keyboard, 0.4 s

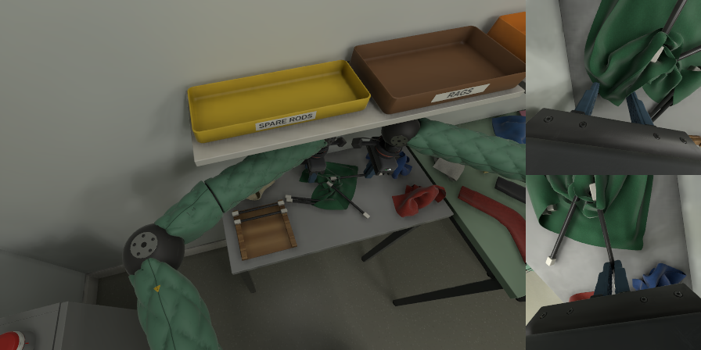R 330 697 432, -6 100 -1, -4 1 100, 7. L 144 727 456, 0 100 0, 9 0 -100, 50. Base. Camera 748, -2 85 52, 100 3 0

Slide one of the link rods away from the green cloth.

R> x1 L> d1 f8 s1
